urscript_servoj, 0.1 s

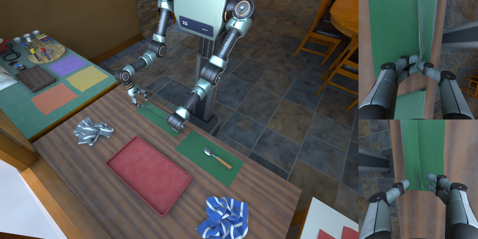R joints 23 -1 68 18 -103 6, 489 -151 846, -22 32 -92, 97 -1 -23, 36, tips 0 -27 145, 12 26 147, -12 26 147. L joints 37 -3 35 13 -98 4, 476 149 803, -44 -25 -86, -89 1 45, 0, tips 0 6 143, 12 -7 146, -12 -6 145. Torso joints 821. Base. Camera 1008 561 1724, -49 -38 -78, -61 79 0
servoj([0.3976, -0.0252, 1.1928, 0.3160, -1.8048, 0.0982]) # right
rq_move(182) # right
set_thumb([0.000, -0.027, 0.145]) # right
set_index([0.012, 0.026, 0.147]) # right
set_middle([-0.012, 0.026, 0.147]) # right
servoj([0.6422, -0.0498, 0.6160, 0.2329, -1.7129, 0.0670]) # left
rq_move(255) # left
set_thumb([0.000, 0.006, 0.143]) # left
set_index([0.012, -0.007, 0.146]) # left
set_middle([-0.012, -0.006, 0.145]) # left
set_torso([0.821])
set_base([0.000, 0.000, 0.0000])

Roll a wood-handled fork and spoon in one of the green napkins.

servoj([0.3438, -0.0171, 1.2938, 0.3499, -1.7939, 0.0986]) # right
rq_move(174) # right
set_thumb([0.000, -0.029, 0.145]) # right
set_index([0.012, 0.028, 0.147]) # right
set_middle([-0.012, 0.028, 0.147]) # right
servoj([0.6459, -0.0497, 0.6092, 0.2326, -1.7097, 0.0662]) # left
set_thumb([0.000, -0.002, 0.140]) # left
set_index([0.012, 0.001, 0.142]) # left
set_middle([-0.012, 0.000, 0.142]) # left
